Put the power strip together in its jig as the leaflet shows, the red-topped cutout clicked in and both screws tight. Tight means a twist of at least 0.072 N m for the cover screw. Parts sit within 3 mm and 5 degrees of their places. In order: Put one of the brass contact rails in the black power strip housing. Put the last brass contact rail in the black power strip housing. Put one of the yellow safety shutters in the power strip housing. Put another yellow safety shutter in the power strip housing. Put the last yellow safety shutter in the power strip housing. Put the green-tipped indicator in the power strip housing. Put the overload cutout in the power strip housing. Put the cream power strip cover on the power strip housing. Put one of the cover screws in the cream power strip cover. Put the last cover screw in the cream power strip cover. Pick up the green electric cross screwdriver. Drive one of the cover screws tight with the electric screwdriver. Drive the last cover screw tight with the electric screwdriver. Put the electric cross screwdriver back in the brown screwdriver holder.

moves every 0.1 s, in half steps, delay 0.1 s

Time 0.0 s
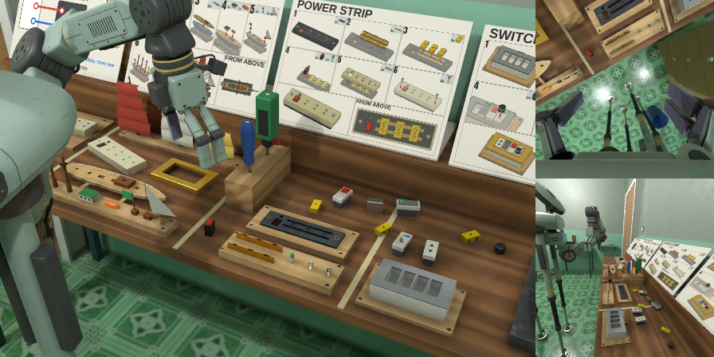C533 R472624468513599498557491418120e398602517

hold
B500498498
B499492494
B498483489
B498475483
B497469479
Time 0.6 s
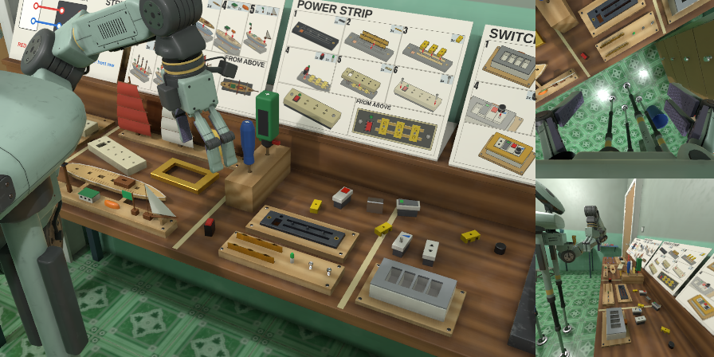C533 R478624464513599497555491417120e403602515

B496465476
B496462474
B496463474
B497466476
B497469478
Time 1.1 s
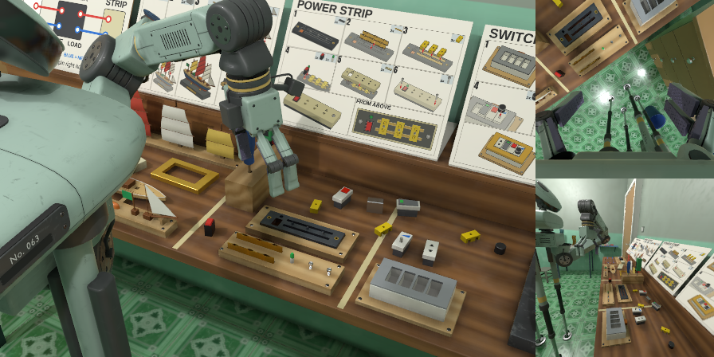C533 R505624447512599496546491412120e438602504

B497475482
B498482488
B499490493
hold
hold
